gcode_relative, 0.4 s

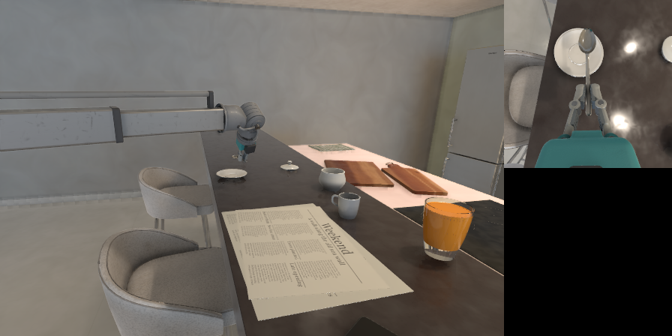R 260 984 100, -51 35 -79, 42 90 13, 7. Camera 933 260 339, -63 73 -27, 75 66 1

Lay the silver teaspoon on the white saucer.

G91 G1 X-25.9 Y5.9 Z-0.4 A-5.0 B2.6 C1.2 S0.0
